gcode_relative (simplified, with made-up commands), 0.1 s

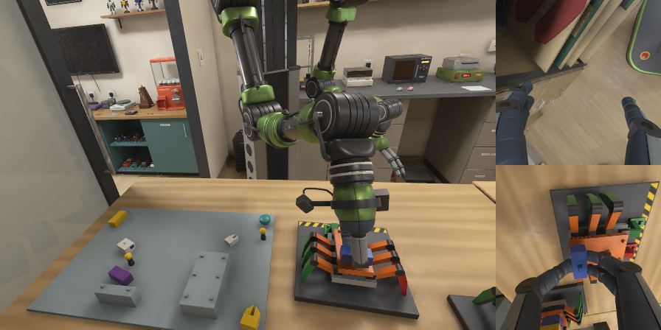R 647 -285 961, 4 18 -98, -79 61 7, 14, tips 0 -14 144, 12 17 146, -12 17 146. L 330 221 798, 42 0 -91, -91 0 -42, 126, tips 0 75 145, 12 -74 147, -12 -74 147. Base. Camera 841 -559 1312, -80 35 -48, 44 89 -8

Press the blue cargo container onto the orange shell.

T1 G91 G1 X0.2 Y0.1 Z-1.5 A0.0 B-0.2 C0.0 S0.3
